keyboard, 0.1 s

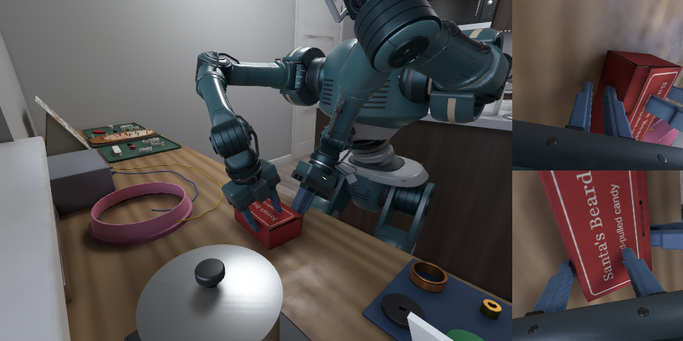R 13 311 489, 30 93 21, 78 -36 51, 58. L 92 336 541, -48 82 -31, -69 -57 -45, 14. Base. Camera 1147, -1 38 93, 100 3 0

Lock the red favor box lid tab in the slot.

R> f1 x1 L> a1 s1
